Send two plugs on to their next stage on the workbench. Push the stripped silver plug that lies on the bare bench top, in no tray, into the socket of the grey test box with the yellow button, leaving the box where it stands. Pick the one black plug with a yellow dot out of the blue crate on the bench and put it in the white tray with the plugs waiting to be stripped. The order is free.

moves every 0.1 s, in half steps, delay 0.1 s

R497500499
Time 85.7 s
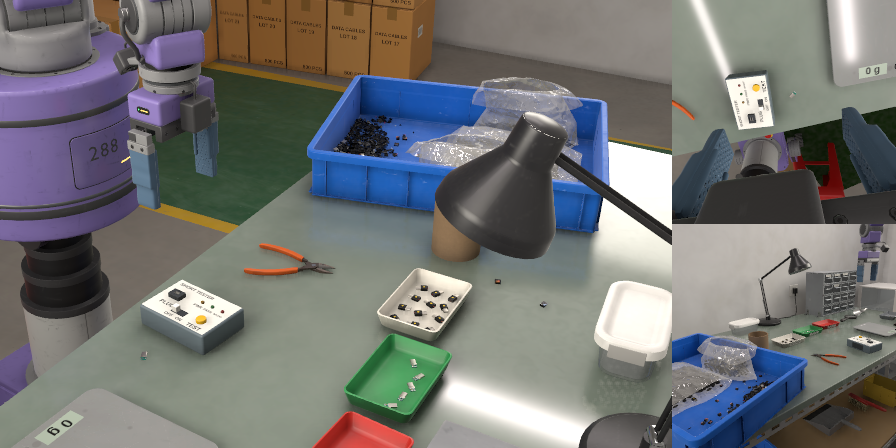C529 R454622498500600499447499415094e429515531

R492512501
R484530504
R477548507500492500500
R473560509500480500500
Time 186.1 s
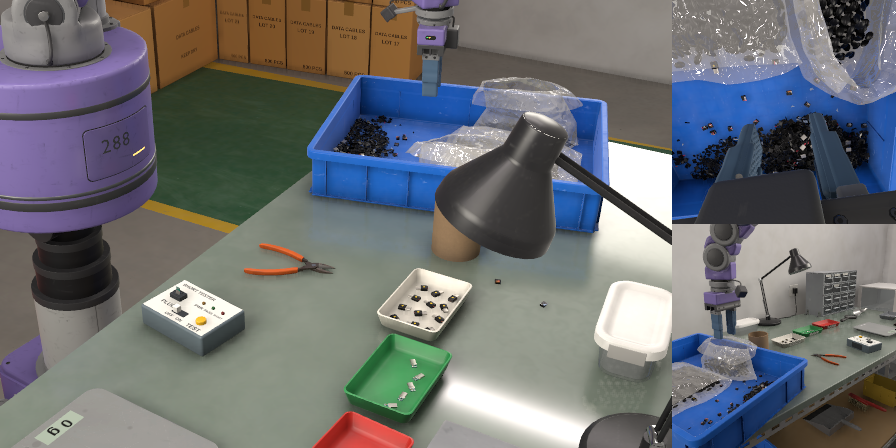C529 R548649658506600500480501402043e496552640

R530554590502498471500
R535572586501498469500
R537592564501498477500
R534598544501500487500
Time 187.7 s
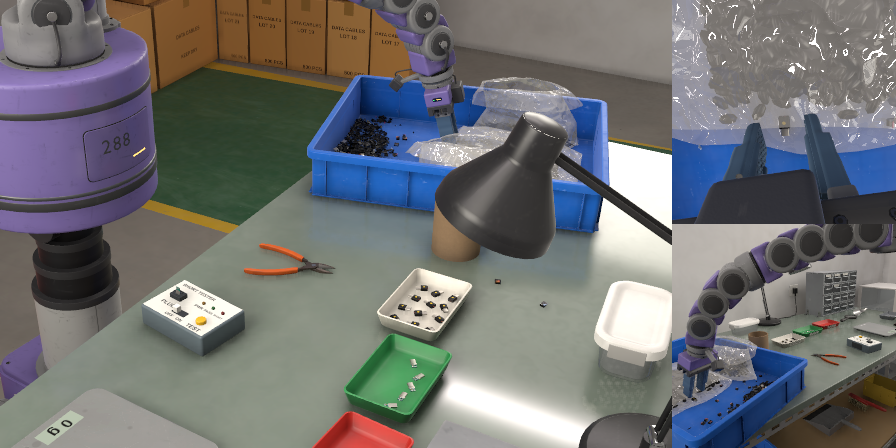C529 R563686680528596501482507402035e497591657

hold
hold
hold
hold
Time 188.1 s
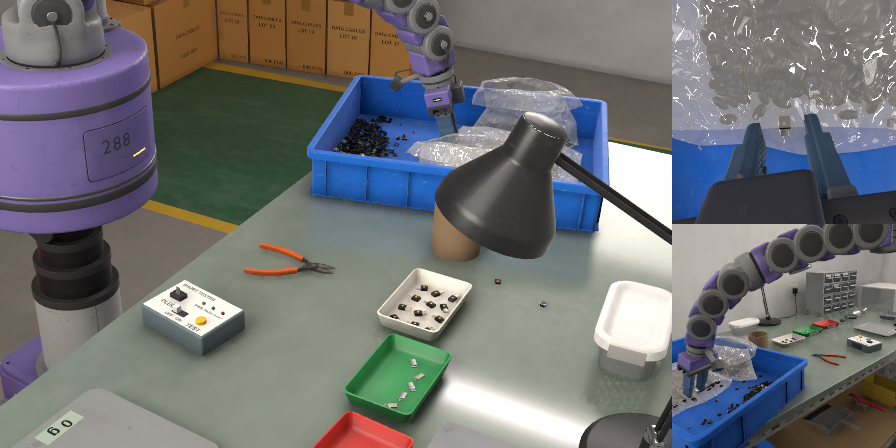C529 R563686680528596501482507402035e497592657

hold
hold
hold
hold
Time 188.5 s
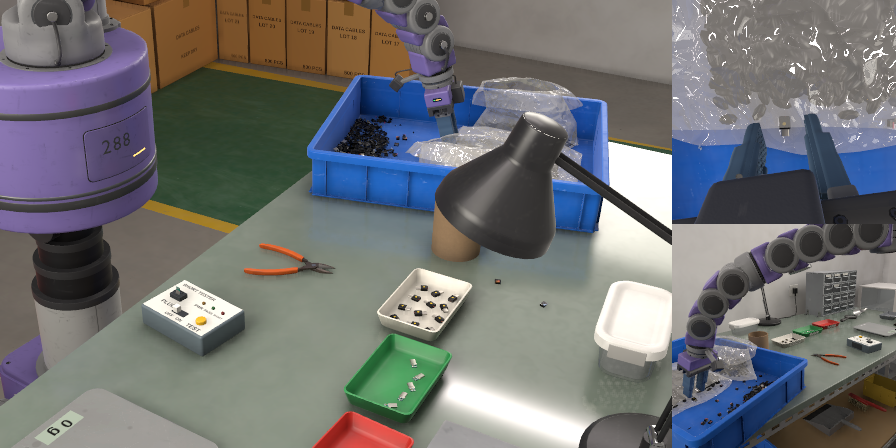C529 R563686680528596501482507402035e497592657

hold
hold
hold
hold
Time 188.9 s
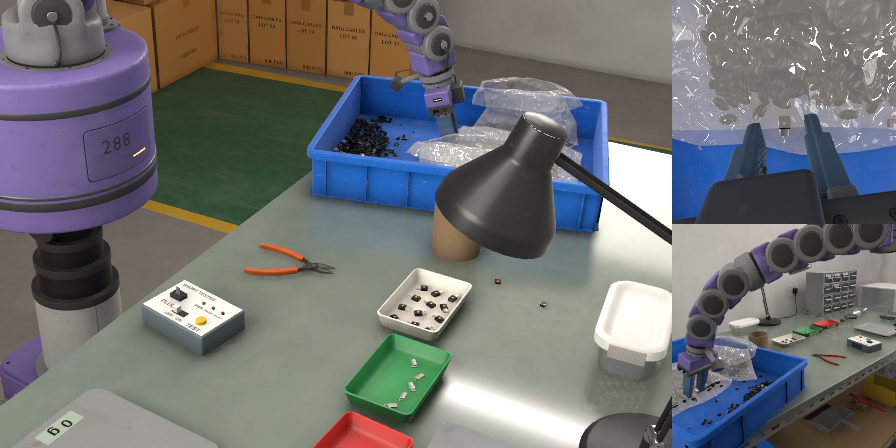C529 R563686680528596501482507402035e497592657

hold
hold
hold
hold
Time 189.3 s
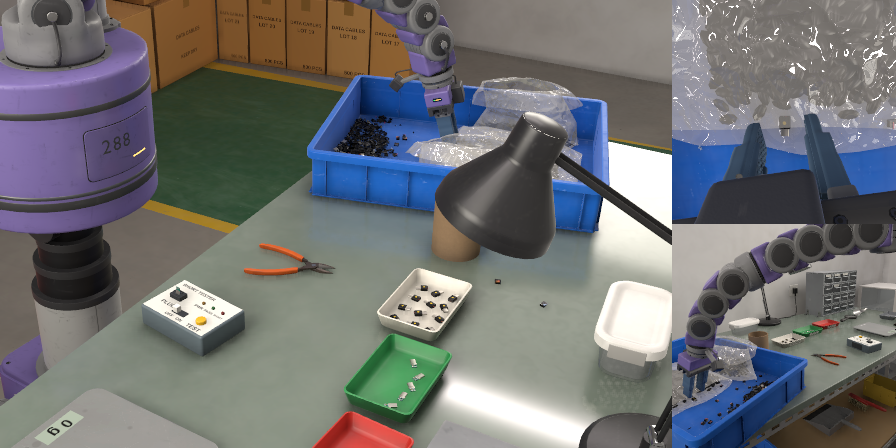C529 R563686680528596501482507402035e497592657

hold
hold
hold
hold
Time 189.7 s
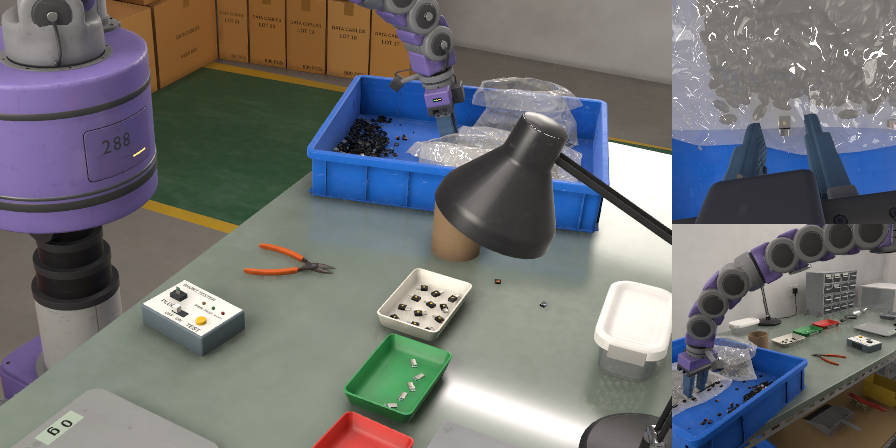C529 R563686680528596501482507402035e497591657

hold
hold
hold
hold
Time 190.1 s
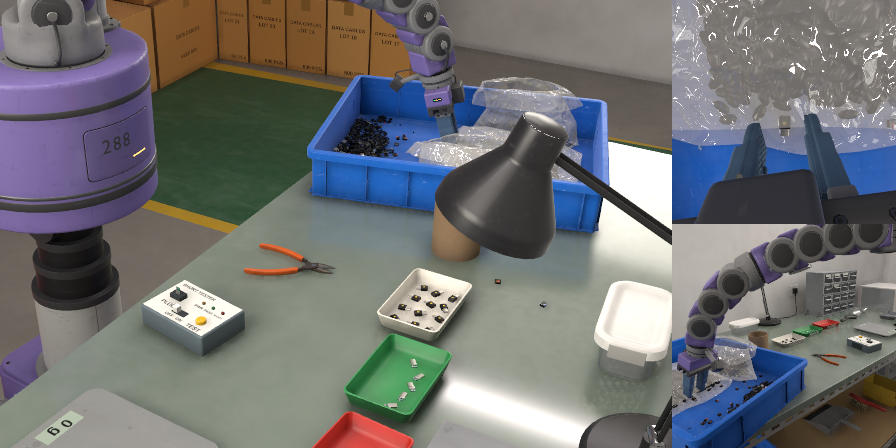C529 R563686680528596501482507402035e497591657

hold
hold
hold
hold
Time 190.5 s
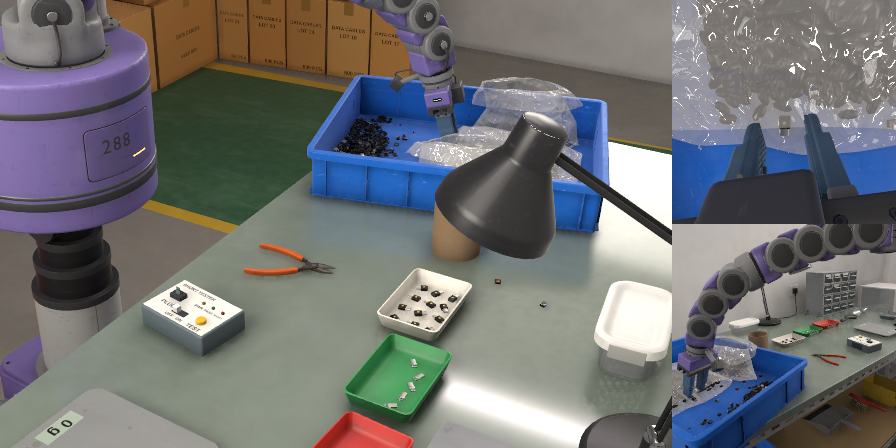C529 R563686680528596501482507402035e497591657

hold
hold
hold
hold
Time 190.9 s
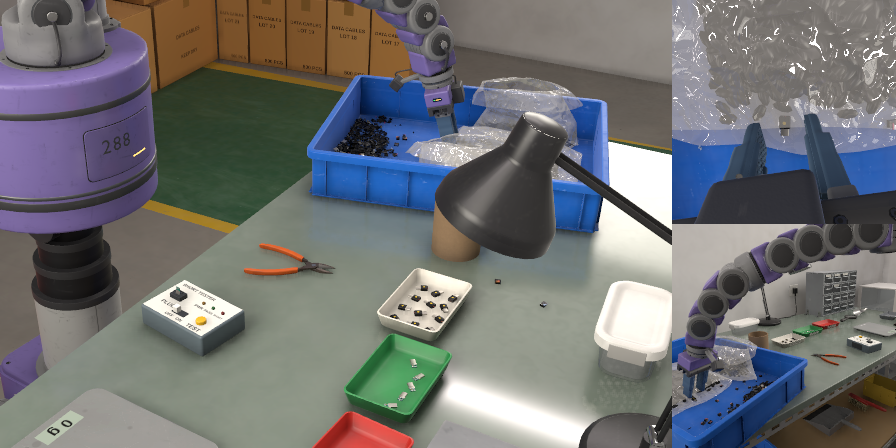C529 R563686680528596501482507402035e497591657

hold
hold
hold
hold
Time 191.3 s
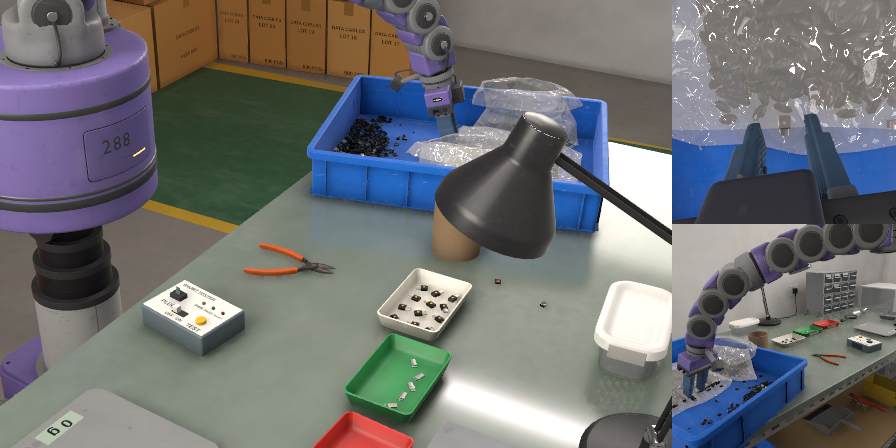C529 R563686680528596501482507402035e497591657

hold
hold
hold
hold
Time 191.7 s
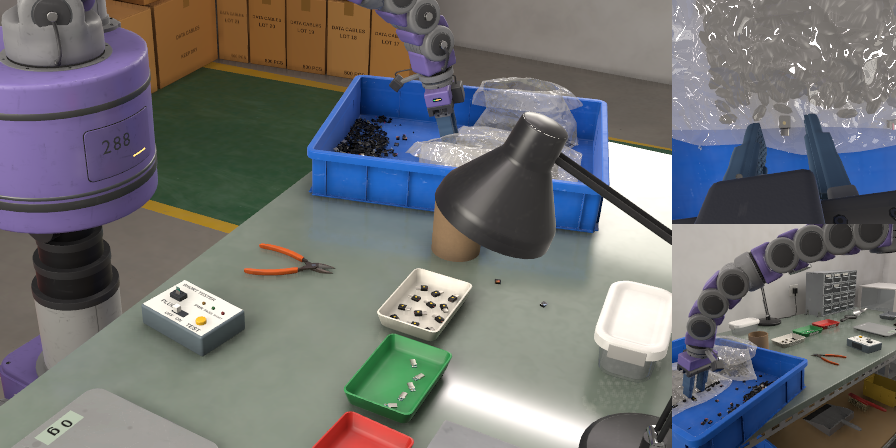C529 R563686680528596501482507402035e497591657

hold
hold
hold
hold
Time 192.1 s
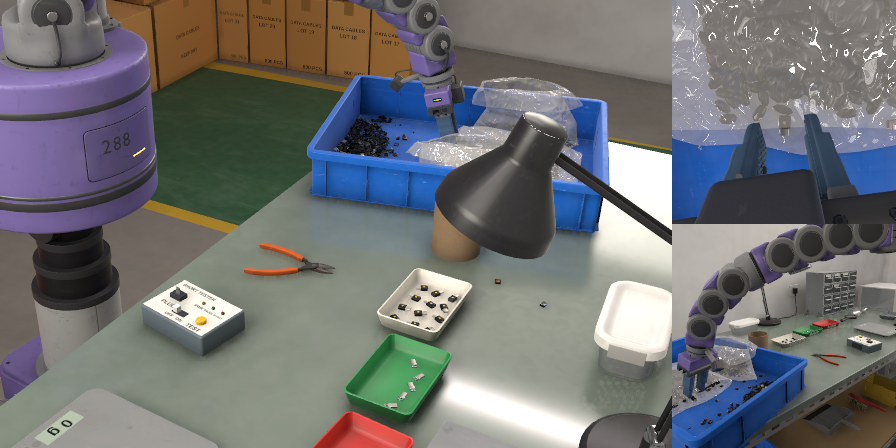C529 R563686680528596501482507402035e497591657

hold
hold
hold
hold
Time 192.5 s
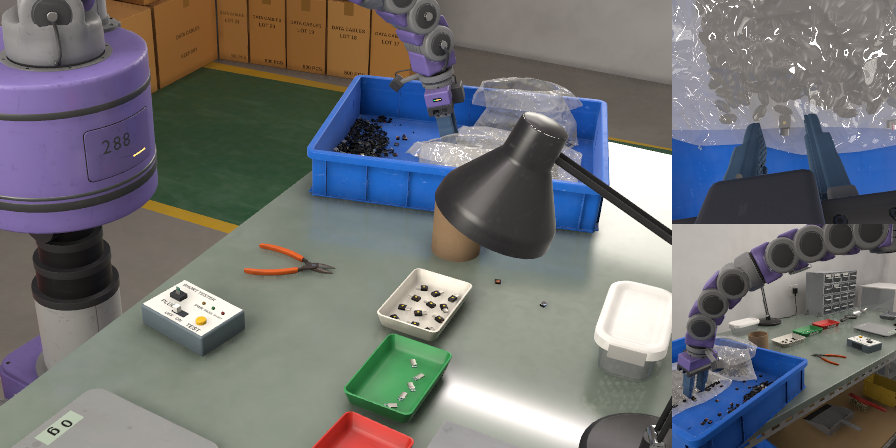C529 R563686680528596501482507402035e497591657

hold
hold
hold
hold
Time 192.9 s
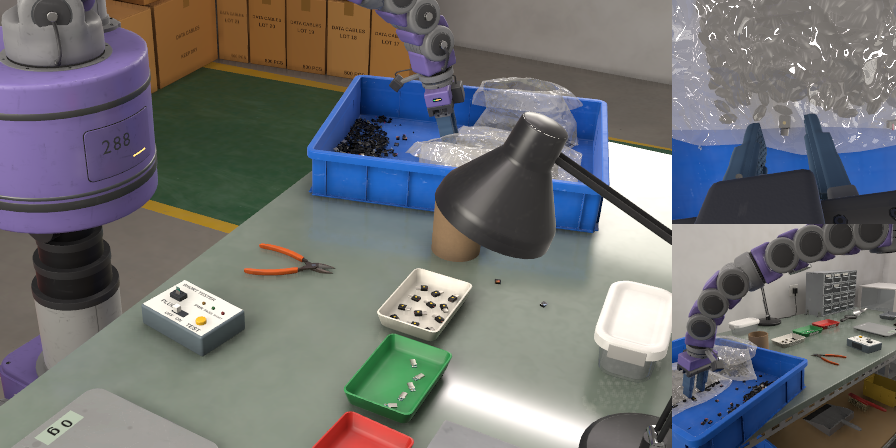C529 R563686680528596501482507402035e497591657

hold
hold
hold
hold
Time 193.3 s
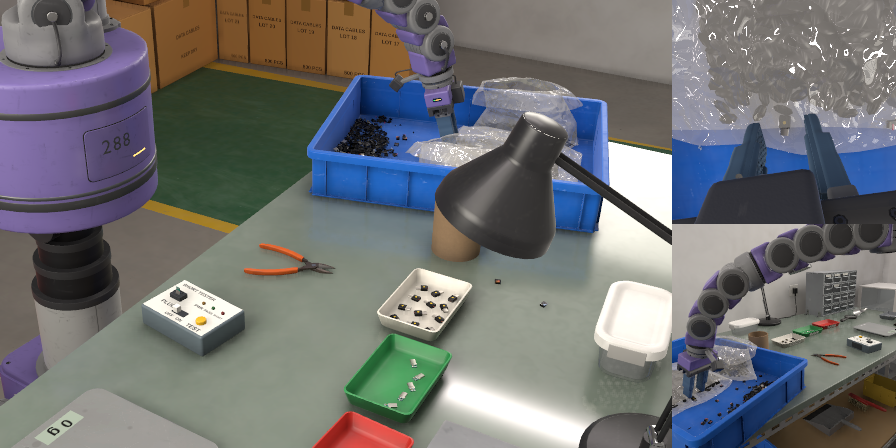C529 R563686680528596501482507402035e497591657

hold
hold
hold
hold
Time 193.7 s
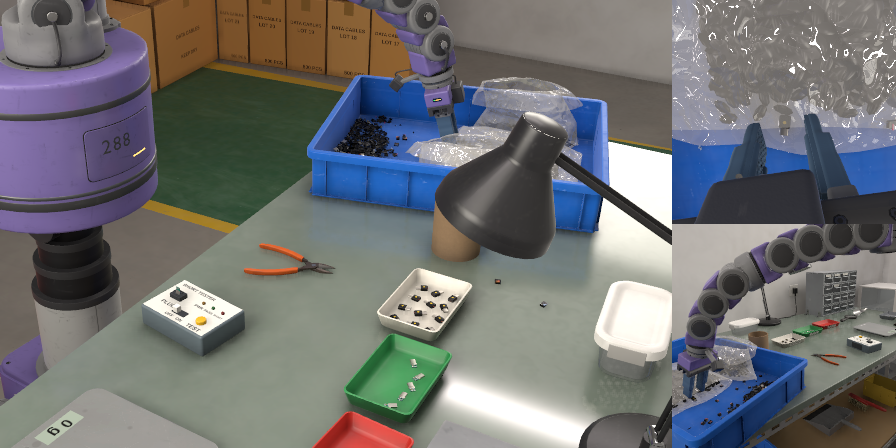C529 R563686680528596501482507402035e497591657

hold
hold
hold
hold
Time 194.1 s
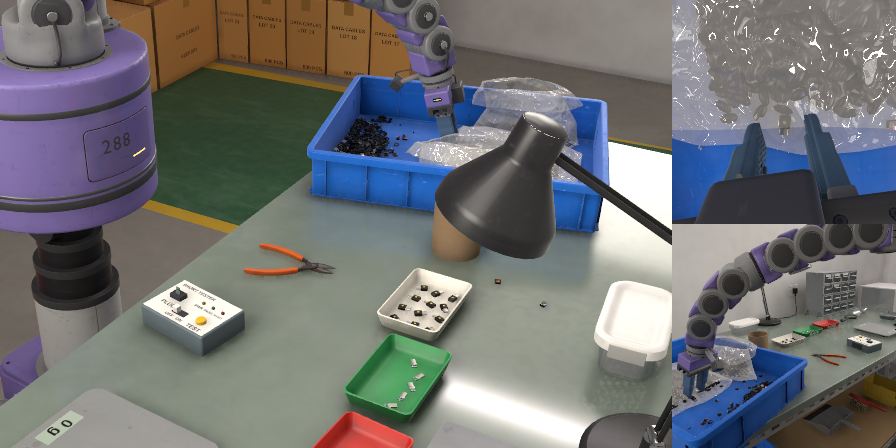C529 R563686680528596501482507402035e497591657

hold
hold
hold
hold
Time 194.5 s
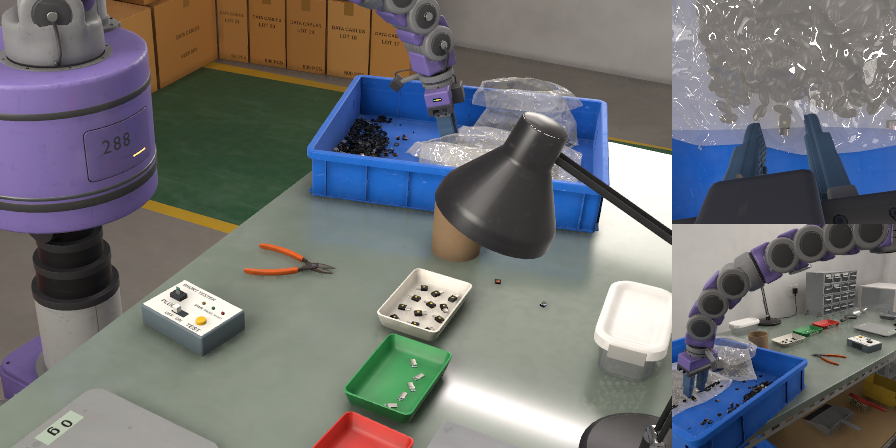C529 R563686680528596501482507402035e497591657

hold
hold
hold
hold
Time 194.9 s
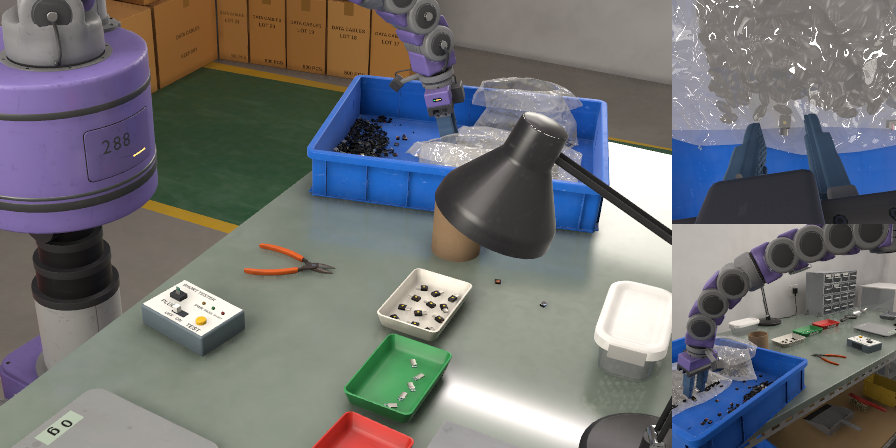C529 R563686680528596501482507402035e497591657

hold
hold
hold
hold
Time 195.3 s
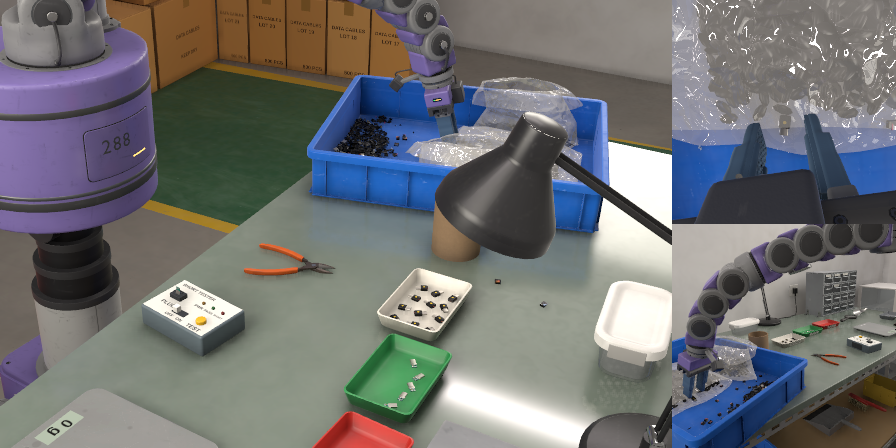C529 R563686680528596501482507402035e497591657

hold
hold
hold
hold
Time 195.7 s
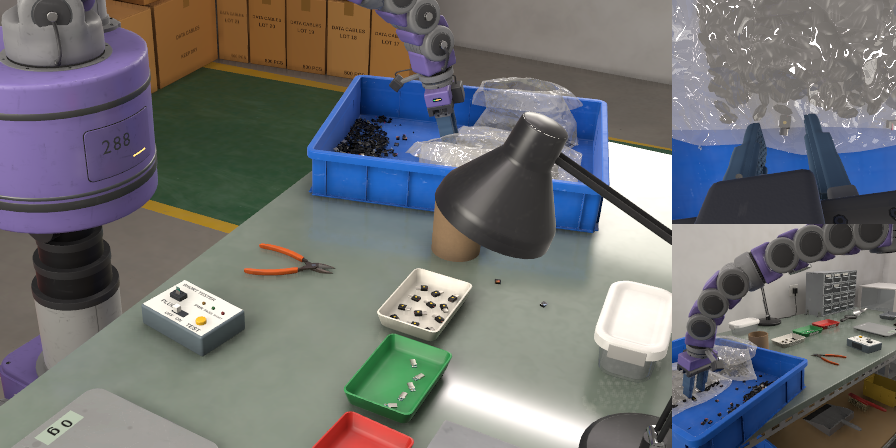C529 R563686680528596501482507402035e497591657

hold
hold
hold
hold
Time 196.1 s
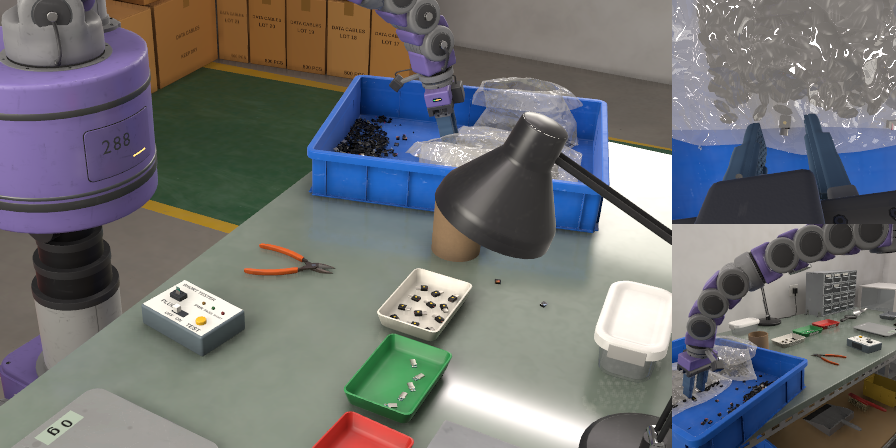C529 R563686680528596501482507402035e497591657

hold
hold
hold
hold
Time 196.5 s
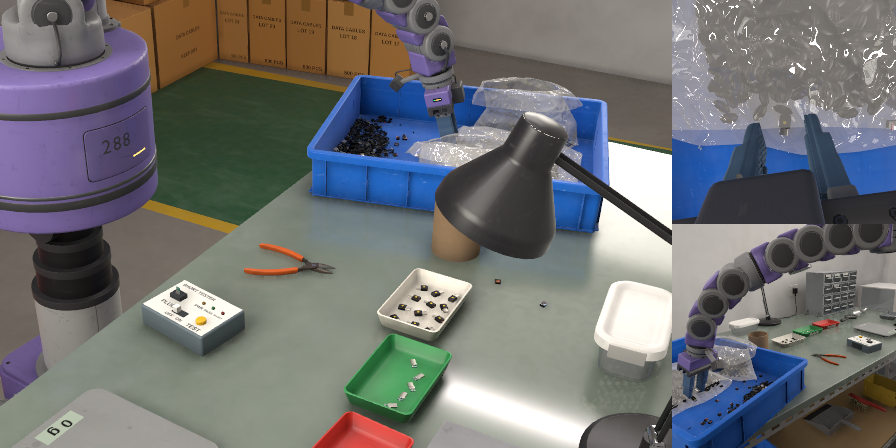C529 R563686680528596501482507402035e497591657

hold
hold
hold
hold
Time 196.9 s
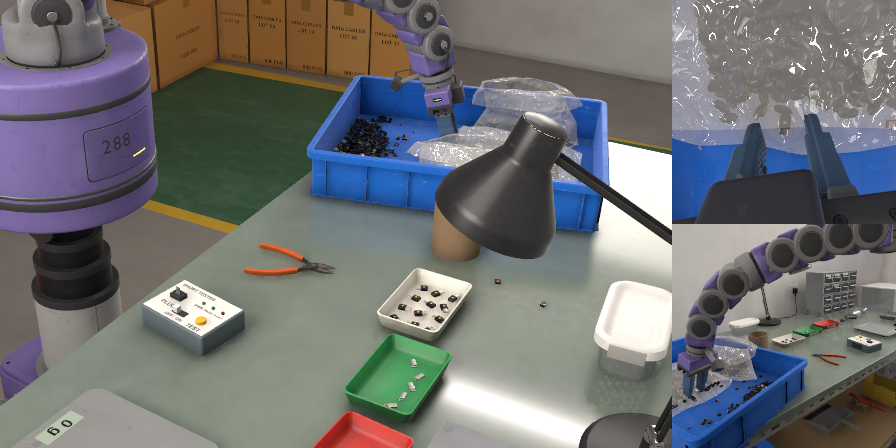C529 R563686680528596501482507402035e497591657

hold
hold
hold
hold
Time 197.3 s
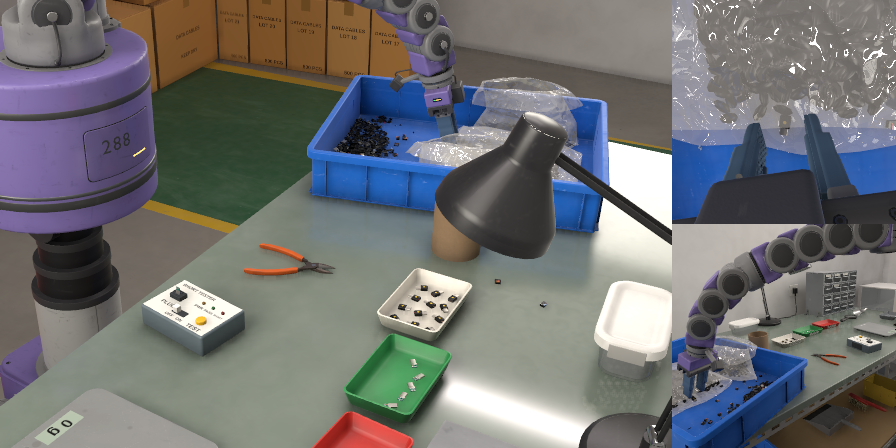C529 R563686680528596501482507402035e497591657

hold
hold
hold
hold
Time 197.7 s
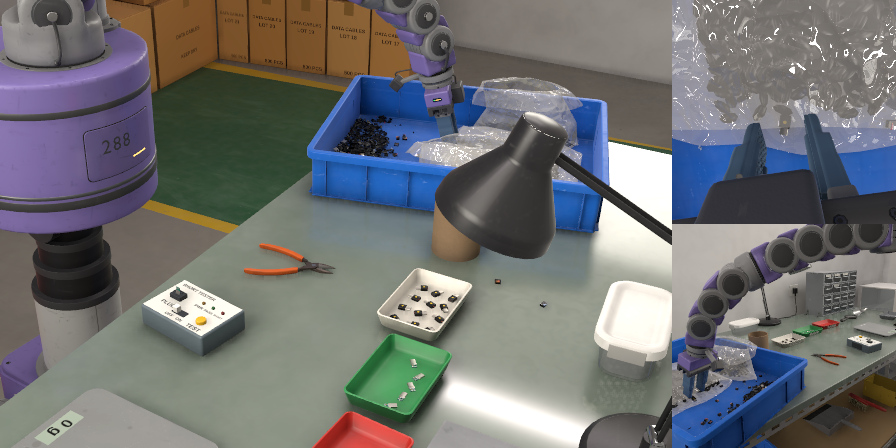C529 R563686680528596501482507402035e497591657

hold
hold
hold
hold
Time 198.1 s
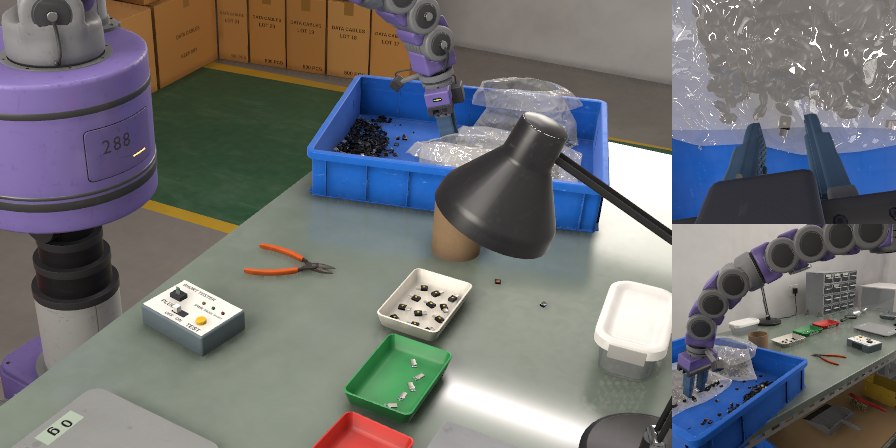C529 R563686680528596501482507402035e497591657

hold
hold
hold
hold
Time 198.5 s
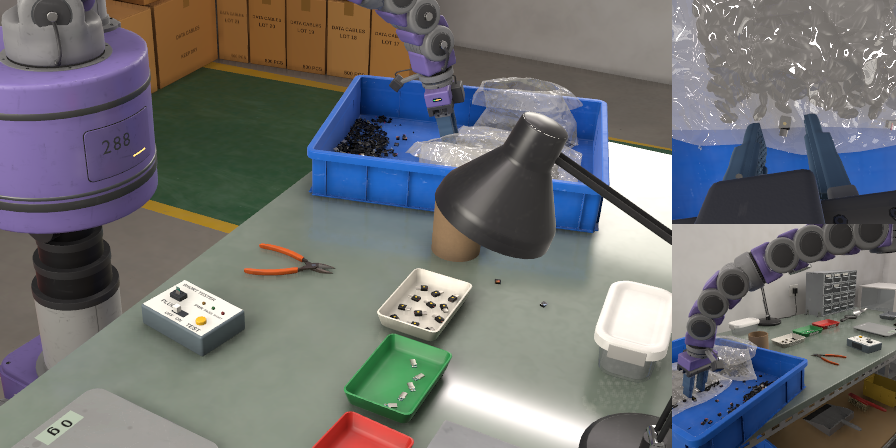C529 R563686680528596501482507402035e497591657

hold
hold
hold
hold
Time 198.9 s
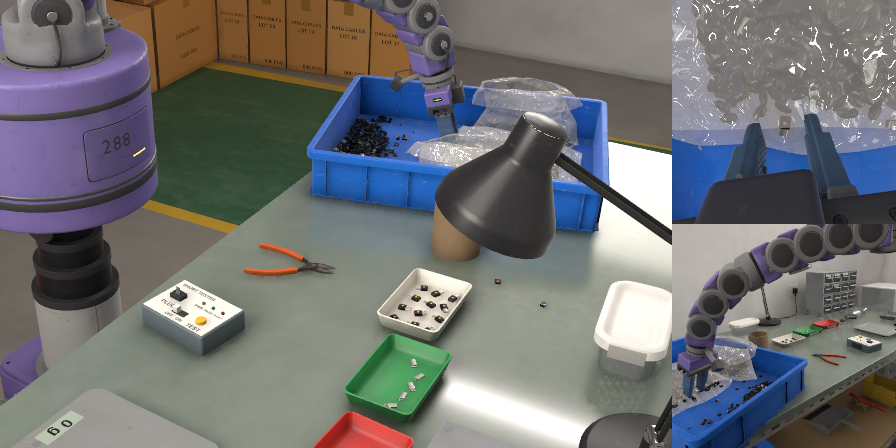C529 R563686680528596501482507402035e497591657

hold
hold
hold
hold
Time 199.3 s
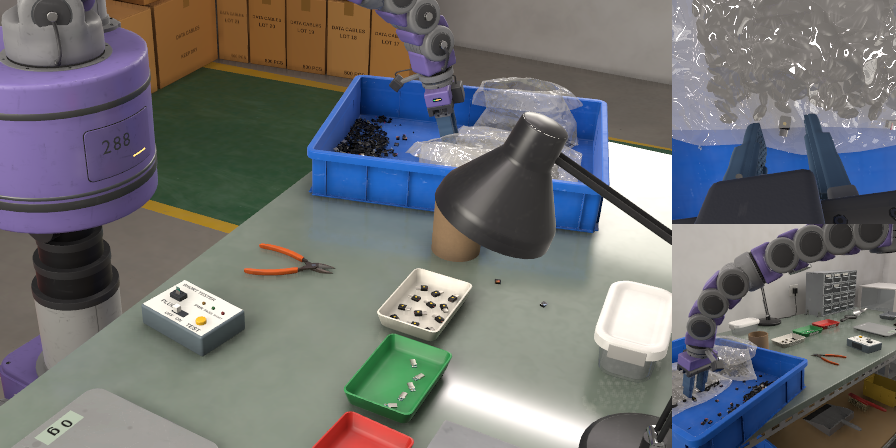C529 R563686680528596501482507402035e497591657

hold
hold
hold
hold
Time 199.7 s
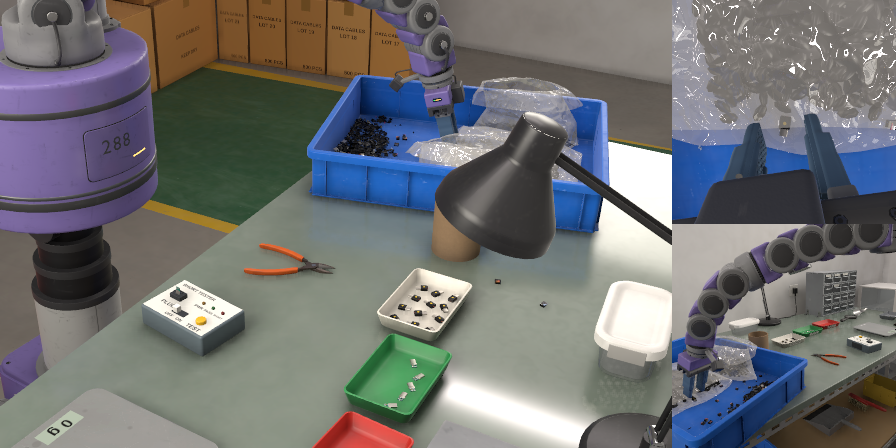C529 R563686680528596501482507402035e497591657

hold
hold
hold
hold
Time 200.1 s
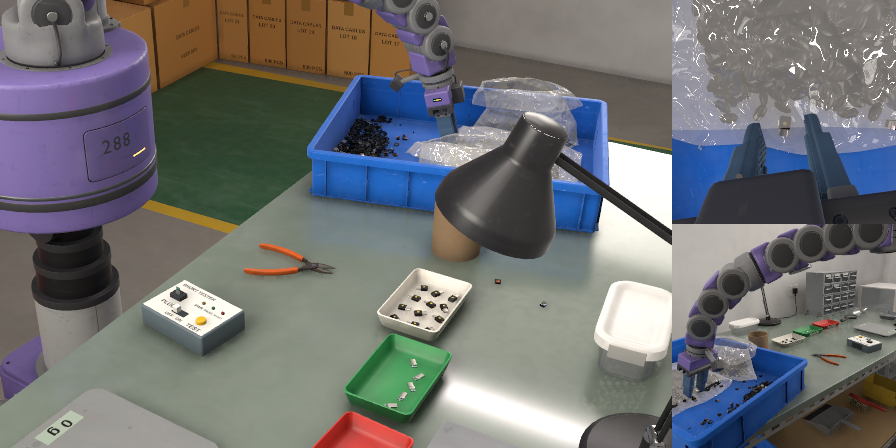C529 R563686680528596501482507402035e497591657

hold
hold
hold
hold
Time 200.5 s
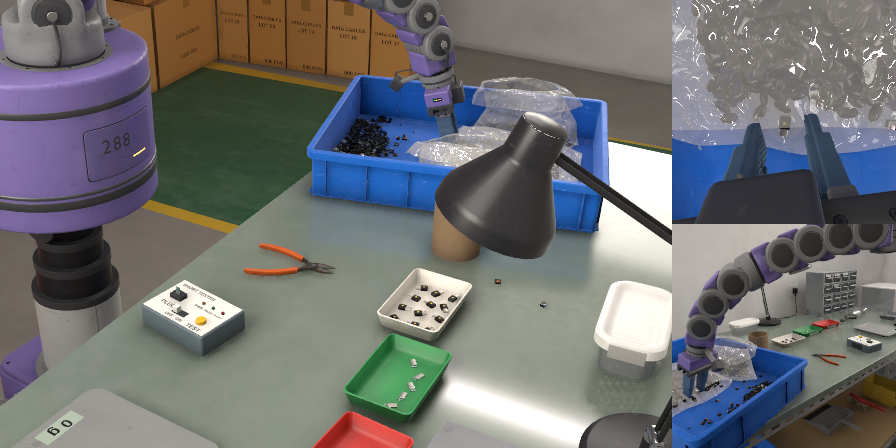C529 R563686680528596501482507402035e497591657

hold
hold
hold
hold
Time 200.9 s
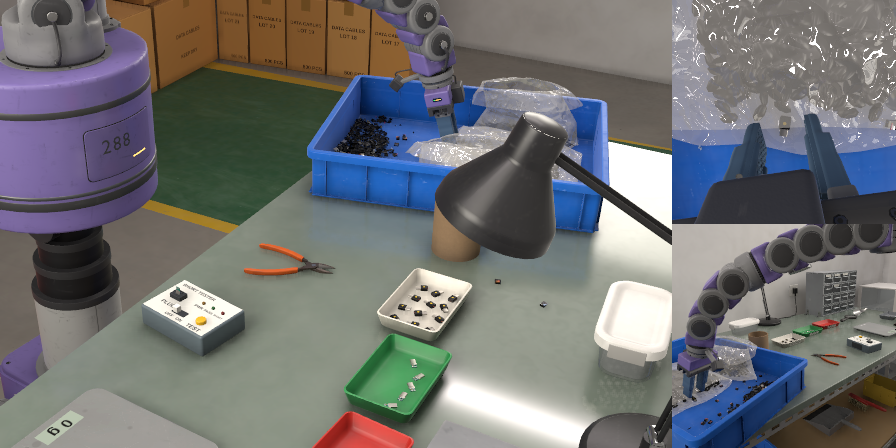C529 R563686680528596501482507402035e497591657

hold
hold
hold
hold
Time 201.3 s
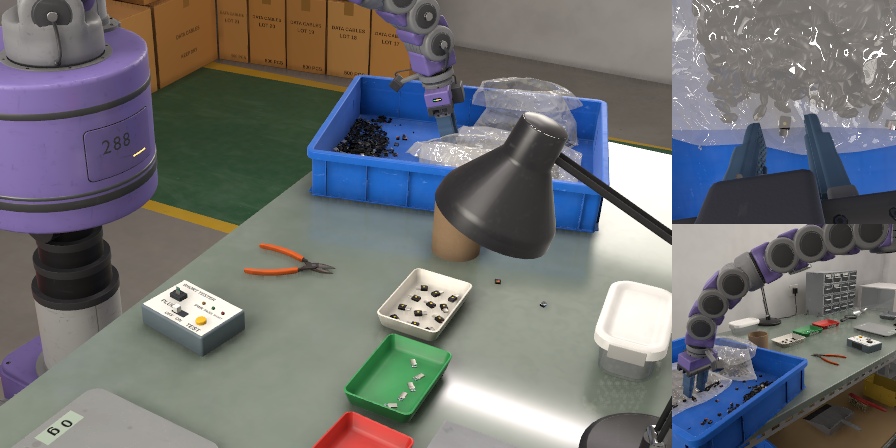C529 R563686680528596501482507402035e497591657

hold
hold
hold
hold
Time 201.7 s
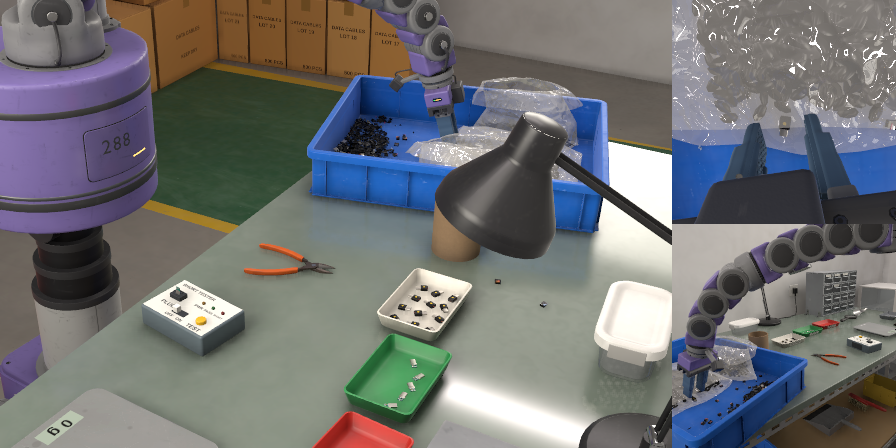C529 R563686680528596501482507402035e497591657

hold
hold
hold
hold
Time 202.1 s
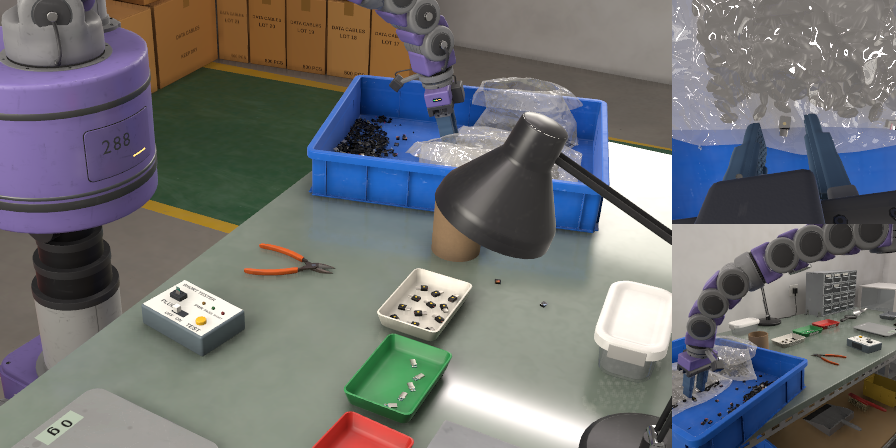C529 R563686680528596501482507402035e497591657

hold
hold
hold
hold
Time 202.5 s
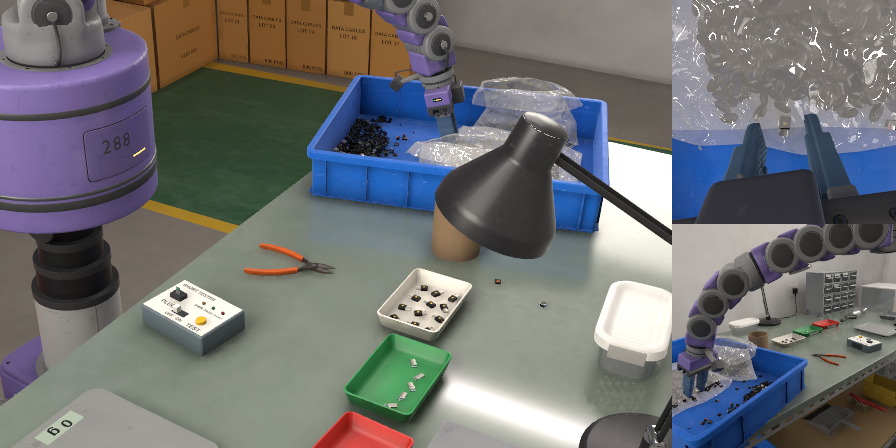C529 R563686680528596501482507402035e497591657

hold
hold
hold
hold
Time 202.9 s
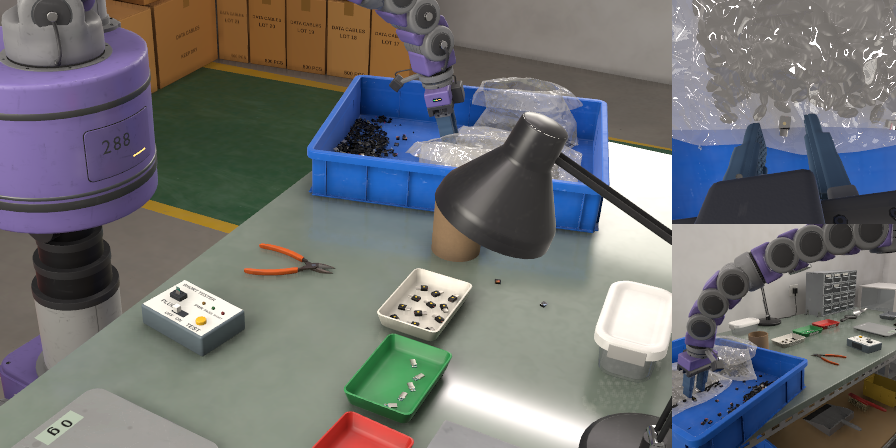C529 R563686680528596501482507402035e497591657

hold
hold
hold
hold
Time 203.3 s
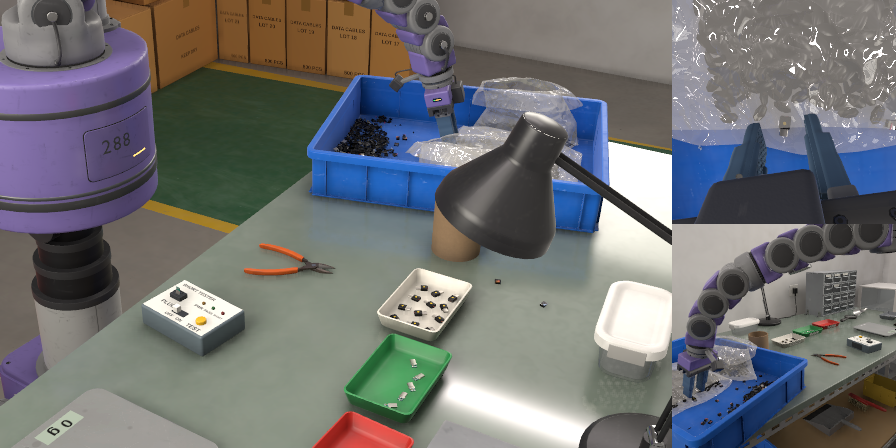C529 R563686680528596501482507402035e497591657

hold
hold
hold
hold
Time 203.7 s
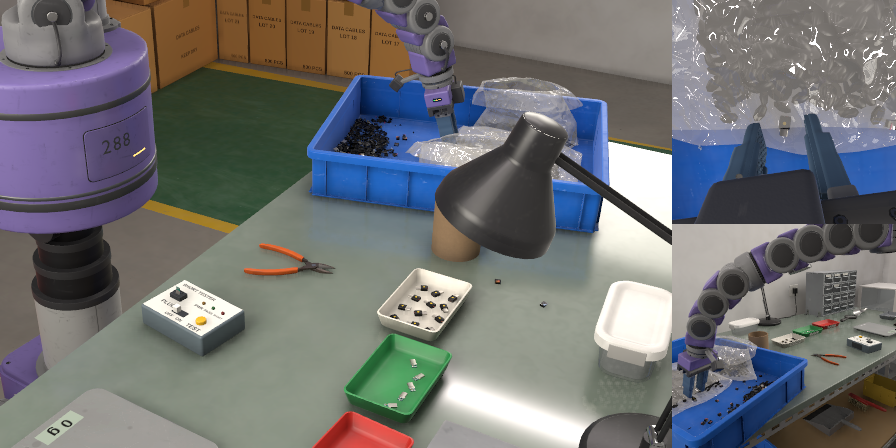C529 R563686680528596501482507402035e497591657

hold
hold
hold
hold
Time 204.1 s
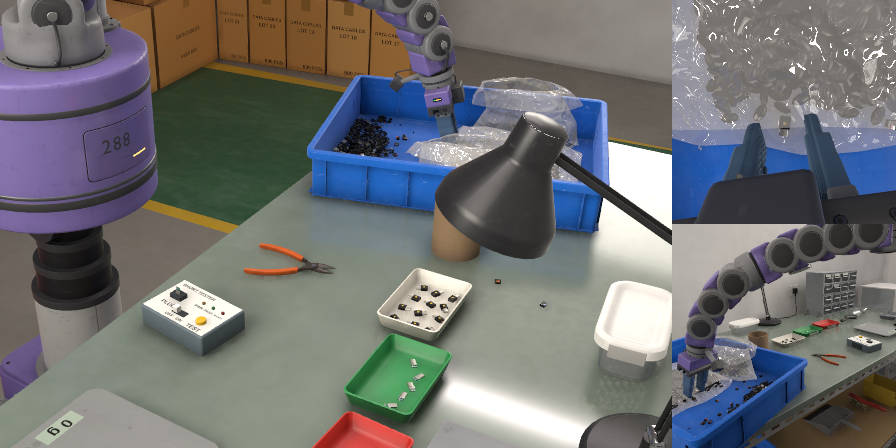C529 R563686680528596501482507402035e497591657

hold
hold
hold
hold
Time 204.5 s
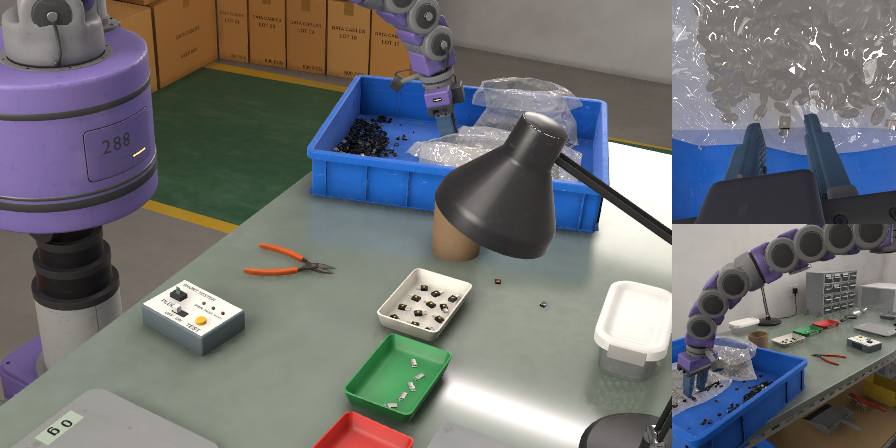C529 R563686680528596501482507402035e497591657

hold
hold
hold
hold
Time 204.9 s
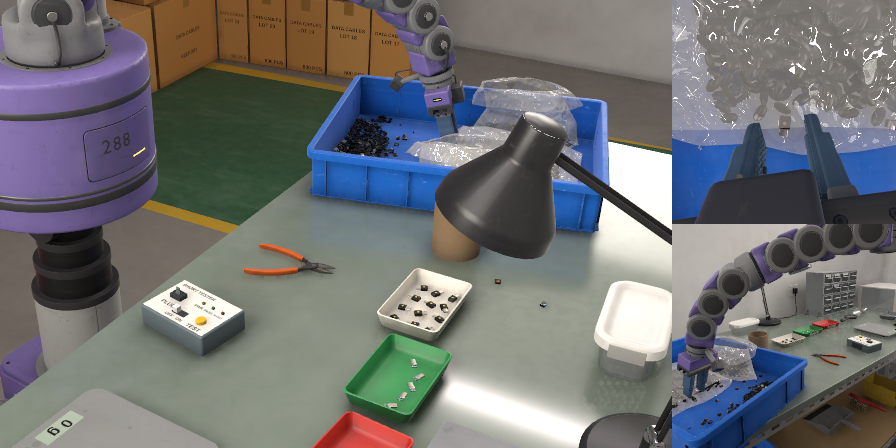C529 R563686680528596501482507402035e497591657

hold
hold
R502506502500510498486
R506514501502518498500
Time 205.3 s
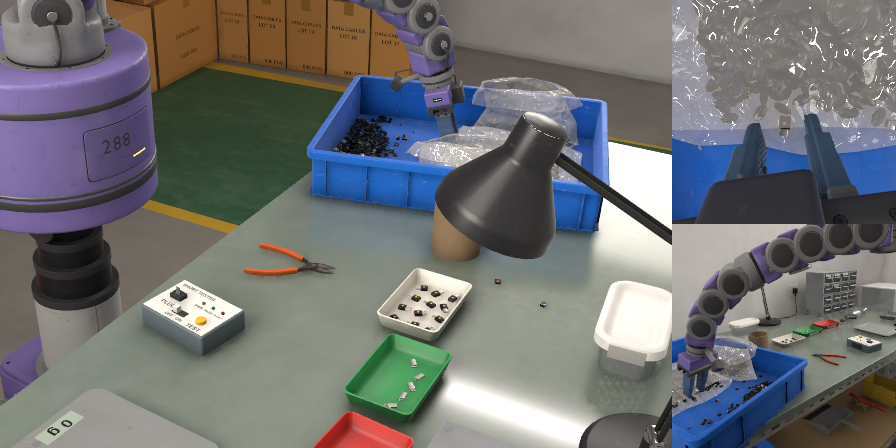C529 R563686680528596501481507402035e497591657

R506516499502518498500
R503510497500514498500
R500504500
hold
